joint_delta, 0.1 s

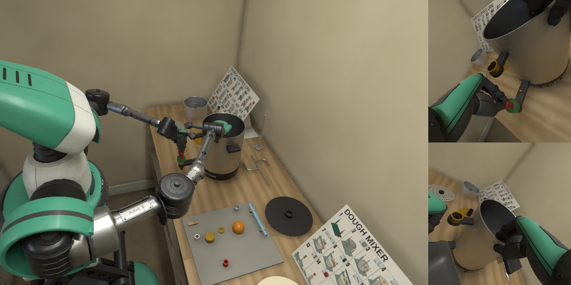R joints 85 -14 -86 45 77 -37 4, 562 278 259, 15 21 -97, 53 81 26, 0, tips 15 40 124, 23 53 125, 6 52 125, -10 43 56, -22 42 51. L joints 30 71 -41 125 32 -96 98, 417 352 171, 1 1 -100, -58 -81 -1, 0, tips 15 -39 125, 24 -50 126, 6 -50 125, -10 -40 66, -21 -39 59. Torso joints 324. Base. Camera 215 -615 1034, 27 72 -64, 95 -30 6

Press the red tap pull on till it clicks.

R499489505479509499483500t502520492i498491496m499489494r500500500l501499501 L497493475479487522506500t501487495i498506498m500506497r500499498l500500498 B500500500
